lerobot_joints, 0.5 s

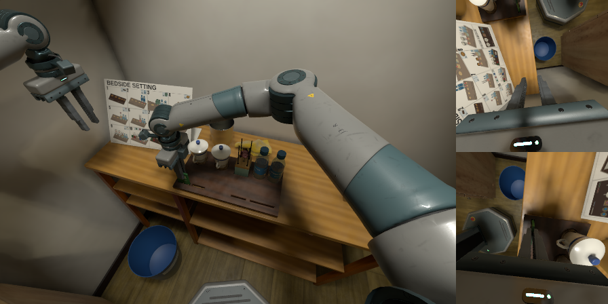R joints 89 -4 -106 83 -89 74 18, 550 146 78, 0 0 -100, 93 -36 0, 5. L joints 94 56 -81 90 92 -102 104, 632 417 277, 0 0 -100, -93 36 0, 30. Torso joints 731. Base. Camera 135 -2 654, 67 -5 -74, -7 -100 0
{"right_j1.pos": 89.1, "right_j2.pos": -3.9, "right_j3.pos": -105.8, "right_j4.pos": 83.2, "right_j5.pos": -89.3, "right_j6.pos": 74.1, "right_j7.pos": 18.4, "right_grip.pos": 4, "left_j1.pos": 93.6, "left_j2.pos": 55.6, "left_j3.pos": -80.9, "left_j4.pos": 90.0, "left_j5.pos": 91.9, "left_j6.pos": -102.0, "left_j7.pos": 103.6, "left_grip.pos": 23, "t1.pos": 730.7, "forward.pos": 0.0, "left.pos": 0.0, "turn_left.pos": 0.0}

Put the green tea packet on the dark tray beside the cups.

{"right_j1.pos": 88.1, "right_j2.pos": -4.0, "right_j3.pos": -106.4, "right_j4.pos": 82.7, "right_j5.pos": -90.1, "right_j6.pos": 73.4, "right_j7.pos": 18.3, "right_grip.pos": 5, "left_j1.pos": 93.6, "left_j2.pos": 55.6, "left_j3.pos": -80.9, "left_j4.pos": 90.0, "left_j5.pos": 91.9, "left_j6.pos": -102.0, "left_j7.pos": 103.6, "left_grip.pos": 23, "t1.pos": 730.7, "forward.pos": -0.1, "left.pos": 0.1, "turn_left.pos": 0.0}
